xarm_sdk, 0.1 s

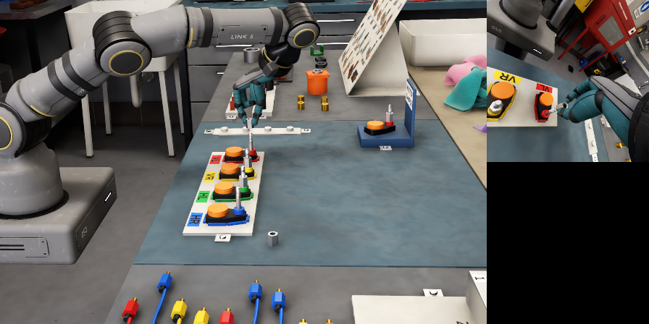R 476 136 90, 0 0 -100, -85 53 0, 2, tips 13 30 104, 13 51 105, 5 38 52. Base. Camera 574 -1055 469, -9 93 -37, 100 8 -4
arm.set_servo_cartesian([476.4, 136.2, 90.0, -179.9, 0.1, -122.2])
arm.set_gripper_position(18)
arm.move_thumb(12.5, 30.0, 104.0)
arm.move_index(13.0, 51.0, 104.9)
arm.move_middle(5.3, 37.7, 52.5)
base.move(0.0, 0.0, 0.0)

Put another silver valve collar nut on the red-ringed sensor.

arm.set_servo_cartesian([477.0, 136.0, 85.5, -179.9, 0.1, -122.2])
arm.set_gripper_position(5)
arm.move_thumb(14.8, 45.4, 98.1)
arm.move_index(15.9, 36.6, 99.5)
arm.move_middle(5.3, 37.2, 53.1)
base.move(-0.1, -0.2, 0.0)
